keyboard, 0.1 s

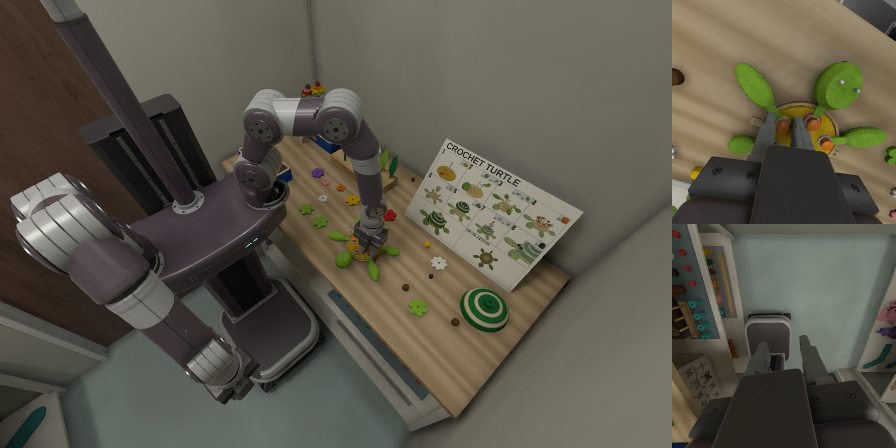R -239 754 130, 1 100 -1, -64 0 -77, 44. L 69 841 529, -3 100 -6, -82 1 57, 25. Base. Camera 876, -4 79 61, 100 4 0

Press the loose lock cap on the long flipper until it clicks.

L> r2 w2 z7
